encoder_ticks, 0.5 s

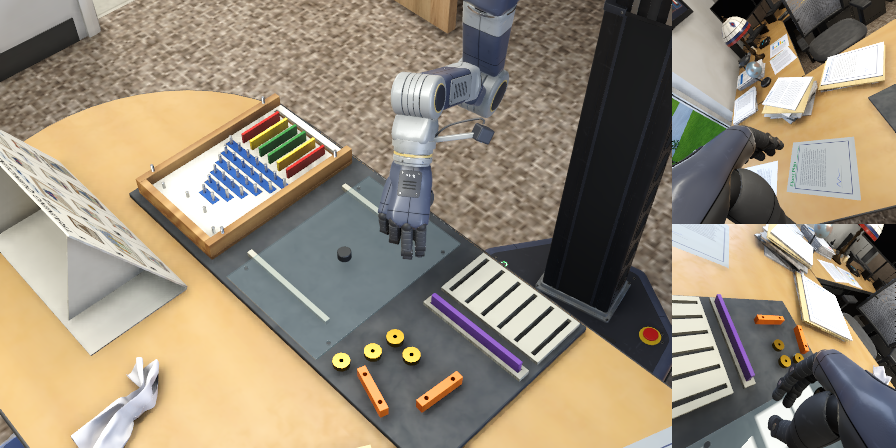R joints 94 5 -96 121 17 -86 -16, 402 -151 103, -1 0 -100, 91 41 -1, 15, tips 15 32 124, 23 62 125, 6 62 125, -10 40 66, -21 39 59. L joints 74 82 -32 115 83 -115 29, 371 335 413, 0 0 -100, -100 0 0, 96, tips 15 12 123, 21 -106 124, 4 -106 125, -13 -107 122, -28 -104 102. Torso joints 554. Base. Camera 1179 297 1189, -52 -40 -76, -58 82 -4
3115,2103,957,3429,2244,1071,1864,15,15,32,124,23,62,125,6,62,125,-10,40,66,-21,39,59,2887,2980,1681,3357,2994,735,2375,96,15,12,123,21,-106,124,4,-106,125,-13,-107,122,-28,-104,102,554,0,0,2048

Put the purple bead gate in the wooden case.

3057,1762,815,3284,1682,1176,2152,15,15,32,124,23,62,125,6,62,125,-10,40,66,-21,39,59,2886,2980,1681,3358,2994,735,2377,96,15,12,123,21,-106,124,4,-106,125,-13,-107,122,-28,-104,102,554,0,0,2048
